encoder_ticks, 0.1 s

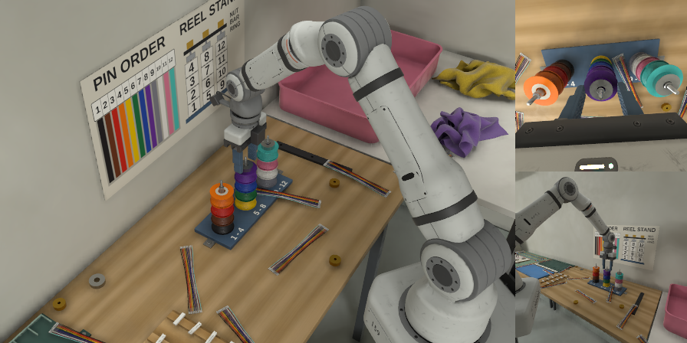R joints 72 43 92 0 46 -18, 243 -560 932, 0 0 -100, -81 -59 0, 49. Torso joints 549. Base. Camera 627 495 1896, -27 -70 -66, -93 36 1
2867,2532,3094,2051,2567,1843,49,549,0,0,2048

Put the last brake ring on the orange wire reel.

2858,2504,3087,2050,2601,1852,49,549,0,0,2048
